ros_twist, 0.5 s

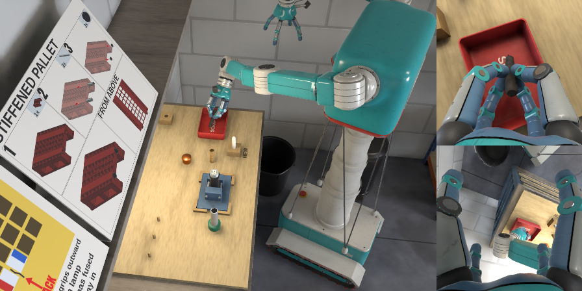R 391 -48 360, 0 0 -100, 0 100 0, 126, tips 0 -73 123, 72 0 123, 0 72 123, -72 0 123. L 546 224 70, -1 68 -73, 68 54 49, 7, tips 0 11 122, 9 0 122, 0 -9 122, -11 0 122. Base. Camera -129 1388 1388, 33 -58 -74, -87 -49 0

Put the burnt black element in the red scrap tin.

right_twist: {linear: {x: 0.000, y: 0.000, z: 0.000}, angular: {x: 0.00, y: 0.00, z: 0.00}}
right_gripper: {position: 0.126}
right_thumb: {thumb_x: 0.000, thumb_y: 0.000, thumb_z: 0.000}
right_index: {index_x: 0.000, index_y: 0.000, index_z: 0.000}
right_middle: {middle_x: 0.000, middle_y: 0.000, middle_z: 0.000}
right_ring: {ring_x: 0.000, ring_y: 0.000, ring_z: 0.000}
left_twist: {linear: {x: 0.000, y: 0.000, z: 0.000}, angular: {x: 0.00, y: 0.00, z: 0.00}}
left_gripper: {position: 0.016}
left_thumb: {thumb_x: 0.002, thumb_y: 0.062, thumb_z: 0.041}
left_index: {index_x: 0.075, index_y: -0.003, index_z: 0.058}
left_middle: {middle_x: 0.004, middle_y: -0.075, middle_z: 0.058}
left_ring: {ring_x: -0.079, ring_y: -0.002, ring_z: 0.063}
cmd_vel: {linear: {x: 0.000, y: 0.000}, angular: {z: 0.000}}
